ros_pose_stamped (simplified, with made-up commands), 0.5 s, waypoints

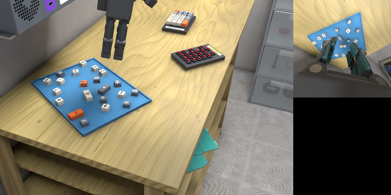R 806 -358 146, 18 5 -98, -28 96 0, 42. Camera 555 317 539, 19 -77 -61, -97 -25 1
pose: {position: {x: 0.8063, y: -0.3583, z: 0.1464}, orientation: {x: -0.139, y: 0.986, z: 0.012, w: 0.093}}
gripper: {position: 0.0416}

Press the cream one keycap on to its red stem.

pose: {position: {x: 0.7970, y: -0.3411, z: 0.0828}, orientation: {x: -0.501, y: 0.858, z: 0.059, w: 0.102}}
gripper: {position: 0.0245}
